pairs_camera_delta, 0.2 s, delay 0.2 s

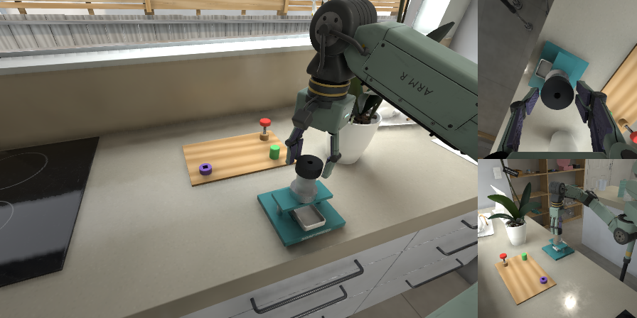R 149 6 477, 0 79 61, -72 -42 55, 65. Base. Head 16 37. Camera 454, 0 -80 -61

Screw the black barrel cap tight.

position x=+0 y=+0 z=+0 rotation rx=-0.1 ry=-41.5 rz=-31.4 | base forward=+0 left=+0 turn_left=+0.0 | head pan=-0.1 tilt=+0.0
